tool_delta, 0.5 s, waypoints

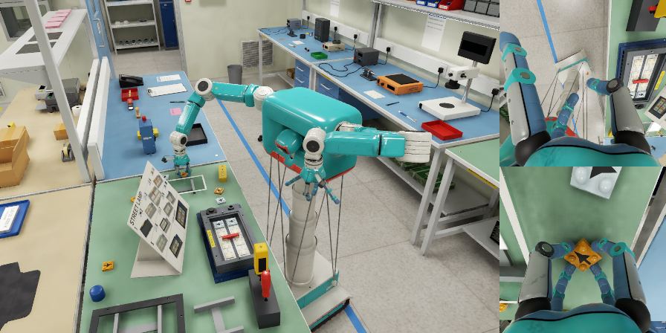R -383 1058 1636, 0 100 0, 45 0 89, 36, tips 0 -25 123, 25 0 123, 0 25 123, -24 0 123. L 195 761 1024, 1 100 1, -57 1 -82, 22, tips 0 18 123, 95 0 110, 0 -18 124, -96 0 108. Base. Camera 1071, -1 53 85, 100 3 0

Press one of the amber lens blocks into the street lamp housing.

R475452415500500538485t500505499i493500498m500494498r507500498 L500500500500500500501t500499500i502500498m500500500r501500501 B500500500
